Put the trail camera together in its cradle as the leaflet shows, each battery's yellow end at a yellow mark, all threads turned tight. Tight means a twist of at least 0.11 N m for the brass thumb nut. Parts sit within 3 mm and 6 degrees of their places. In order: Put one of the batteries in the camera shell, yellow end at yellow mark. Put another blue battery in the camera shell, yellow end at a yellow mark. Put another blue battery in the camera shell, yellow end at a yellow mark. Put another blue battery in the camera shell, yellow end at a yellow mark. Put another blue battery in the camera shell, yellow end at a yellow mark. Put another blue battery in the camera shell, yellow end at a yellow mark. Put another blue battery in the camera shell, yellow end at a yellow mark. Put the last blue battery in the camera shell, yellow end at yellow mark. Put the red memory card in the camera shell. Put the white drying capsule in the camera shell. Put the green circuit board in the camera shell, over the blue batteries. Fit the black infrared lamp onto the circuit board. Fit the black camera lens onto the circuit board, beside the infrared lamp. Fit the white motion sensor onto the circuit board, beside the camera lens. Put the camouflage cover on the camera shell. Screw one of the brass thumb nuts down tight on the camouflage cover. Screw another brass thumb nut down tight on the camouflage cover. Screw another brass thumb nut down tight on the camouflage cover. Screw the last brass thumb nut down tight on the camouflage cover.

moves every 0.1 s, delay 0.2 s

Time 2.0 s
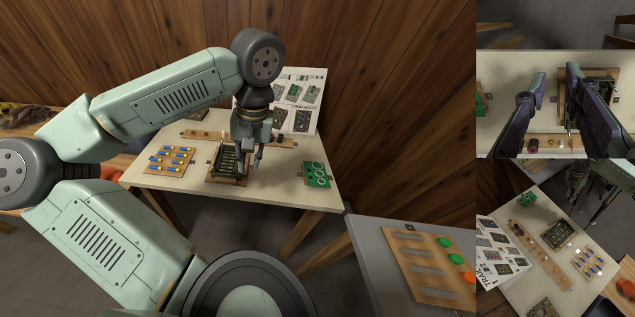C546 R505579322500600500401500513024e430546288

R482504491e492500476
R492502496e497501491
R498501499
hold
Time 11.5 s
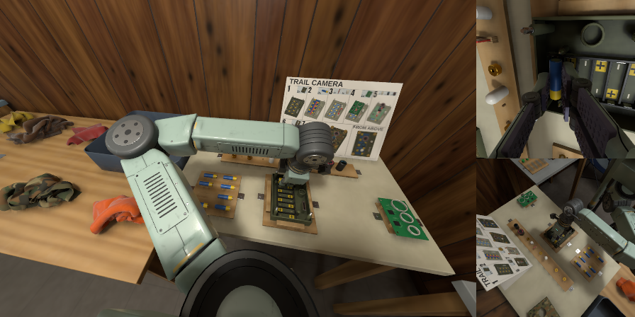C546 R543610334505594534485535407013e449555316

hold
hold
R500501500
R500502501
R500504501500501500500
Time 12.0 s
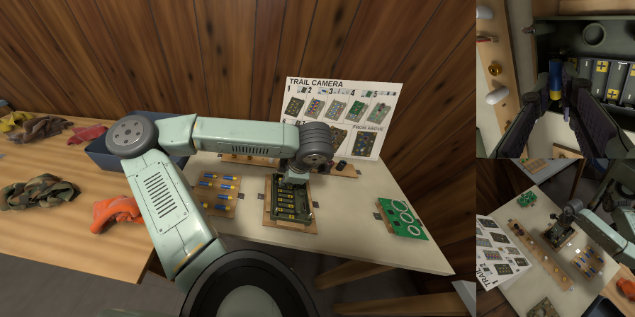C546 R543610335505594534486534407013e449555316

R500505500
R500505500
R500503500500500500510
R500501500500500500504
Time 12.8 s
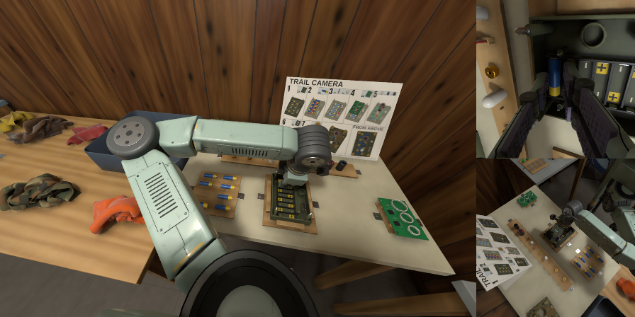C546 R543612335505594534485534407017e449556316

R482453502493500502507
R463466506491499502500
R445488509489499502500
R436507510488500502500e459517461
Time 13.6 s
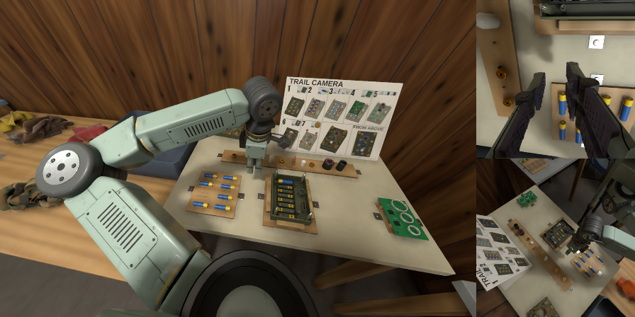C546 R511599339502599512484512402024e431557297

R469518504494499502500
R486513502
R495509501499500501500
hold
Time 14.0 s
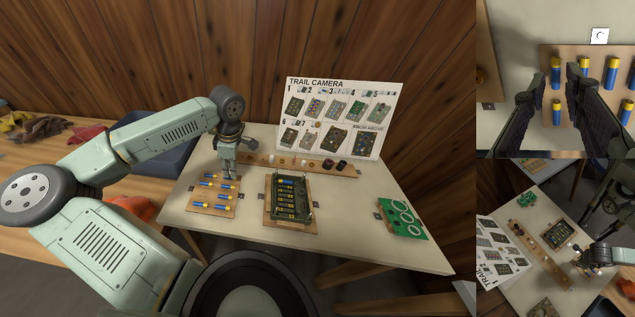C546 R494607341501600500485500401024e424560285

hold
hold
hold
R500506500
R500512500
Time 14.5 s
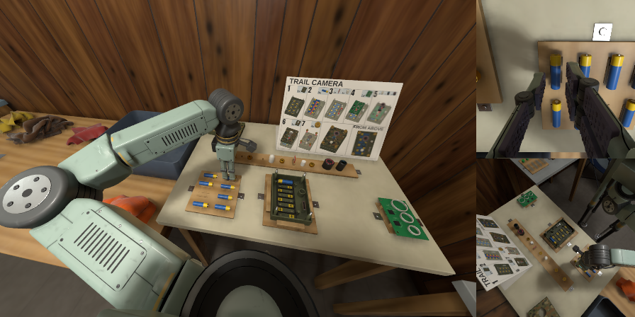C546 R493608342500600500485500401024e424561285

R500514500
R500512500
R500509500
R500505500500500500484
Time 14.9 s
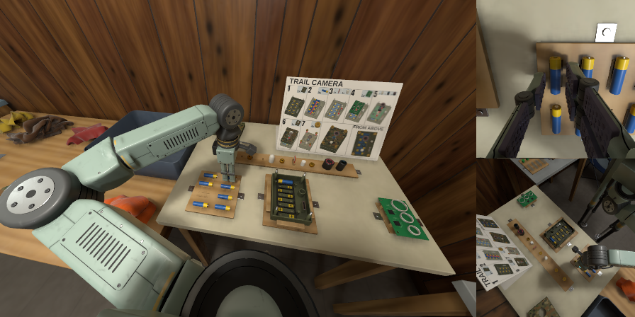C546 R493612342500600500485500401024e424562285

R500502500
hold
hold
hold
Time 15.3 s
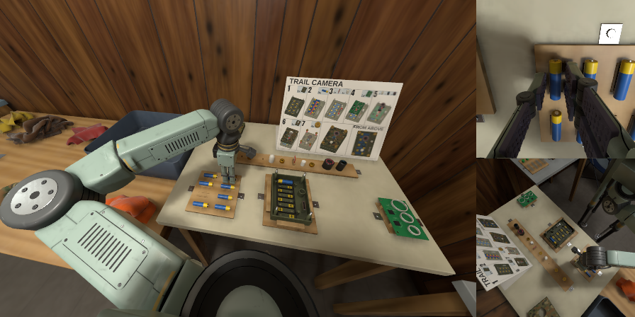C546 R493615342500600500485500401019e423564285

hold
R500498500500500500494
R501490500501500500500
R505480499502500500500
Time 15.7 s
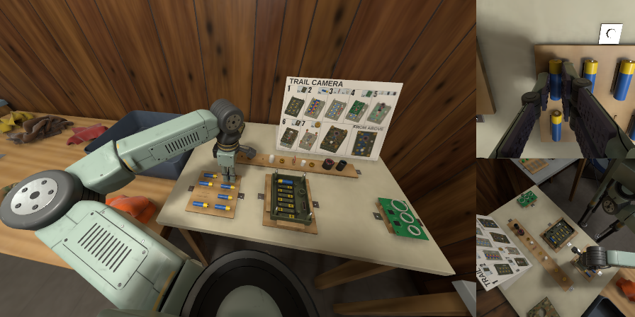C546 R493615342500600500485500401013e423564285

R522473495504500500500
R541470491506500499500
R554474489507500499500
R560478487508500498500
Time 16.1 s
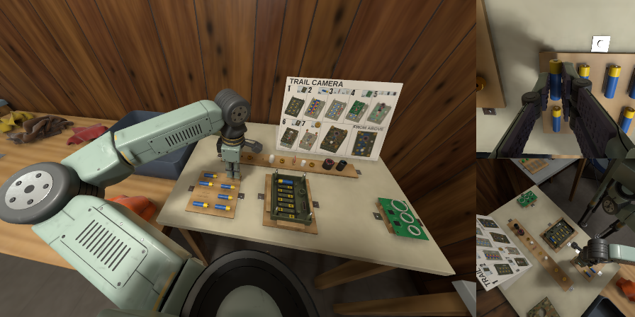C546 R500606340500600504485504401013e425560286

R563483486508500498500
R564488486508500498500
R559504487508500497500e539495540
R552521489507501497500e535509540
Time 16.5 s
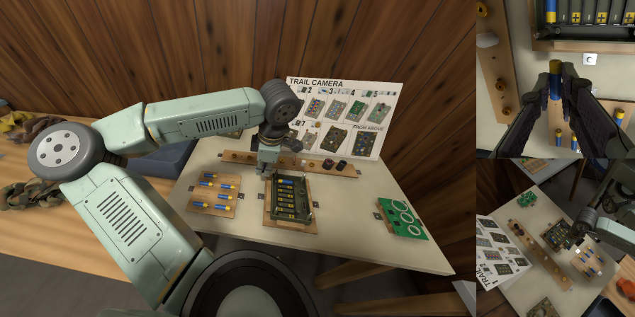C546 R525597335501599516485516402013e436548299

R531530494505501498500e521512526
R512530498503500499500
R501521499
R499512500
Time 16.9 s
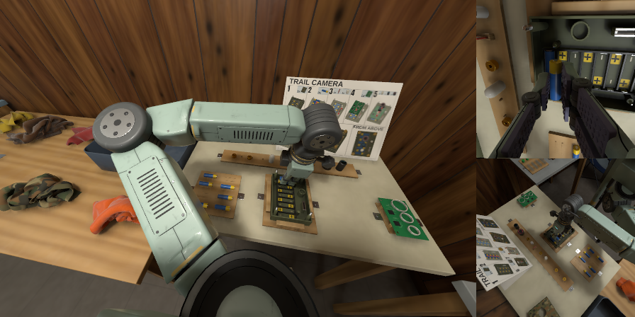C546 R542606332503597525485525404013e450547313

R500505500
hold
hold
hold
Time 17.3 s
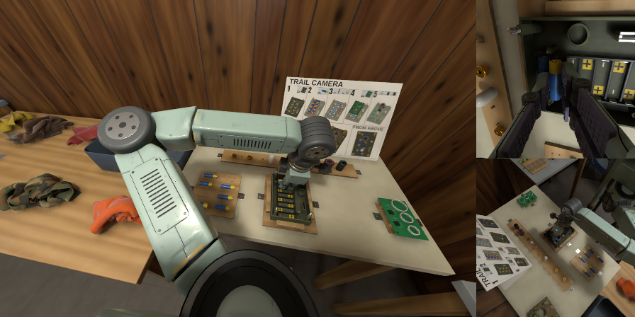C546 R543610332504597525485525404013e450550315

R500500501
R500502501
R500504500
R500506500
R500505500
R500503500500501499510
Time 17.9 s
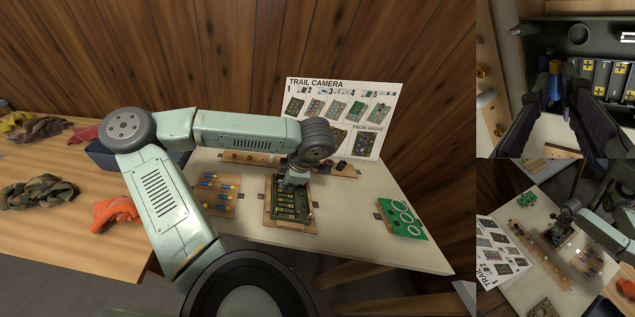C546 R543611332503597525485526404013e450550315

R500501500500501499504
R500498500500500500500
R500490499
R499478500500496499500
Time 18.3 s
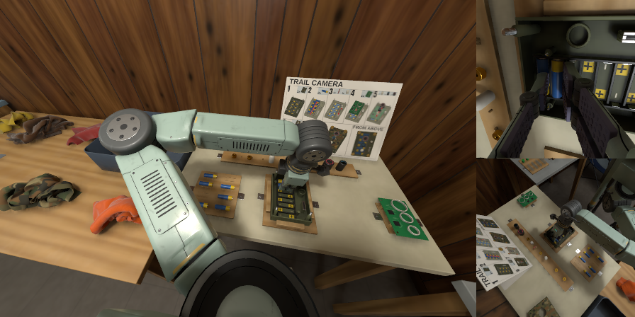C546 R543612332505597526485526405019e449551315

R492466502498479495500
R483460503495460491507
R471465506493449489500
R458475508493444489500e470503471
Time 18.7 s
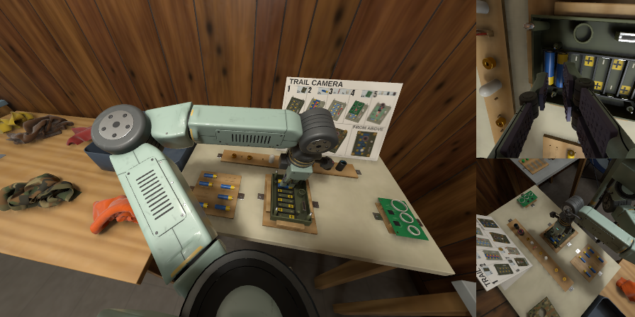C546 R541604332504597525498525403017e448547312

R450487510493443489500e467512468
R448494511493442490500e469507463
R448498510493443492500e475497460
R447501511494442493500e479494459
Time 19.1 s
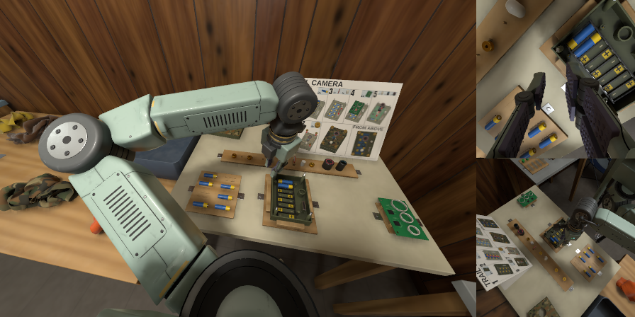C546 R525592335503598518571511430024e437546299

R448502511494443495500
R447502511494441495500
R448504510495442496500e487504473
R449509510495442497500e489508479
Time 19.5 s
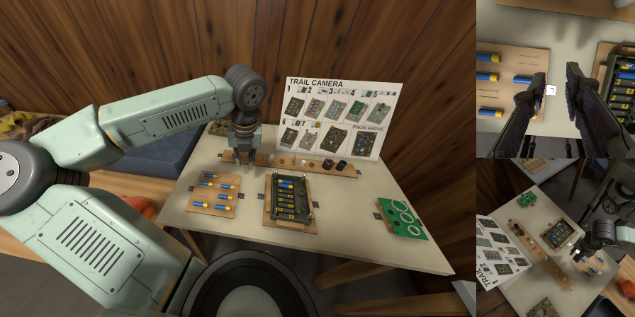C546 R503592339502599511600497506024e428545282

R453520510494442498500e493502482
R460528508495444499500e497498485
R476529504497456500500e495510495
R489526502498470501500e495516503
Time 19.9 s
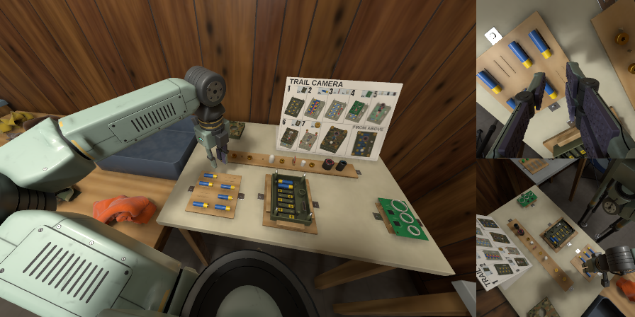C546 R482597343501600504560496580024e423546271

R498518501499485501500e498511506
R501511500
R501504500
hold
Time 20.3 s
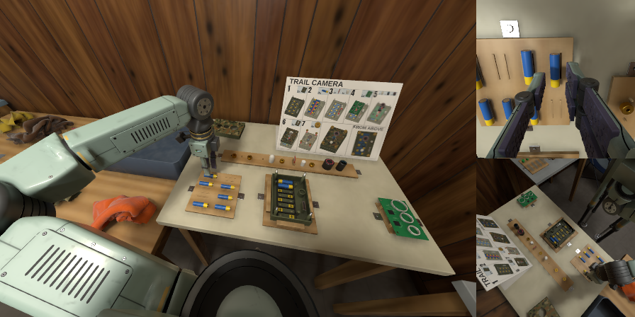C546 R475607344500600500516500599024e422550271

hold
hold
R500505500
R499510500
R499513500499499500500
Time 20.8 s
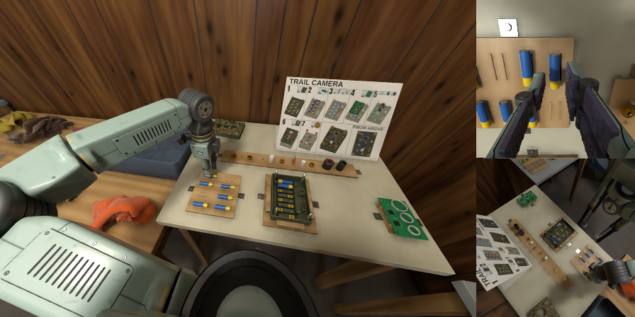C546 R475609344500600501516499599024e422551271

R500513500
R501509500500500500500
R500506500500501500484
hold
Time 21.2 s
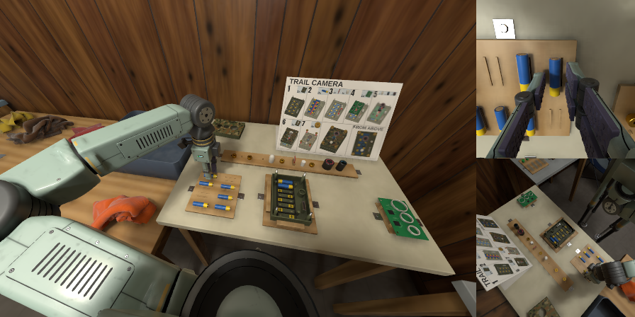C546 R475613344500600500515500599024e421552272

hold
hold
hold
hold
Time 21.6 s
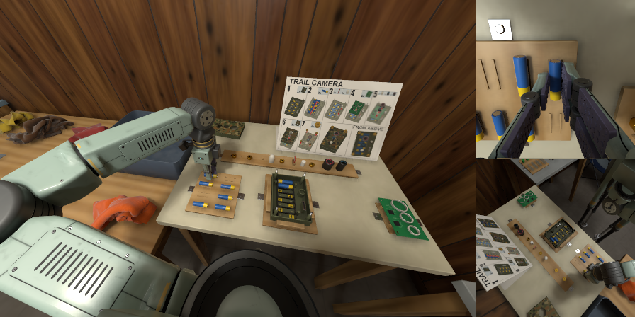C546 R475615344500600500516500599014e421553272

R500498500501500500494
R500491500501503500500
R502481499501510500500
R510470497502527500500
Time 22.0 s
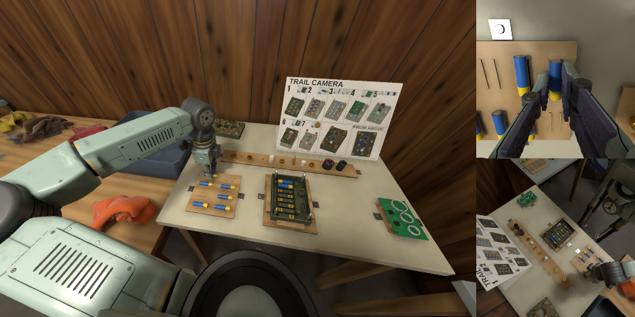C546 R475614344500600501516500599013e421553271

R520464495503543501500
R533469491504552502500
R543478489505557502500e505507521
R549488487504557503500e506511528
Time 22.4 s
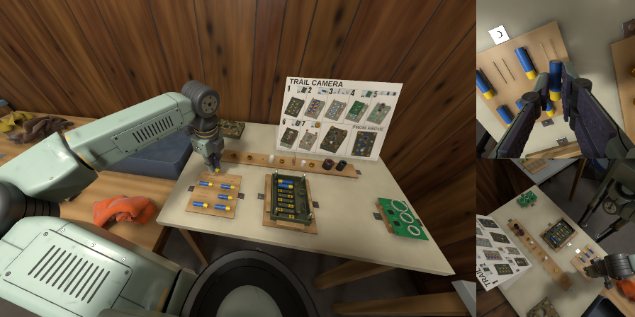C546 R480601343500600504558496581013e422551272

R551493487504557504500
R552496486505558505500
R551498486505557505500
R551499486505557506500
